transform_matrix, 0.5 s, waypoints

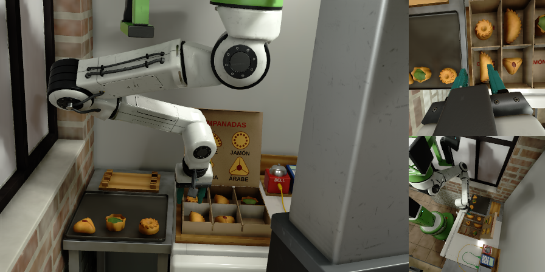R 591 0 106, 42 -7 -90, -15 -99 1, 48. Base. Camera -514 374 696, 89 -32 -33, -32 -95 7
matrix: 0.894 -0.153 0.422 0.591 -0.136 -0.988 -0.070 0.000 0.427 0.006 -0.904 0.106; gripper: 0.048
base: 0.000 0.000 0.000

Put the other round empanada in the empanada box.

matrix: 0.867 0.345 0.359 0.600 0.319 -0.939 0.130 0.098 0.382 0.002 -0.924 0.099; gripper: 0.067
